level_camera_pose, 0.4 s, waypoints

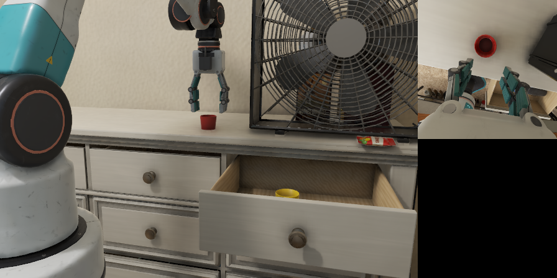R 1 141 1091, 0 100 1, 96 0 -26, 72. Camera 415, 0 22 98, 100 0 0
R500535523500600501596500474072

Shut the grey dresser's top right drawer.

R507536499500600500596500474072
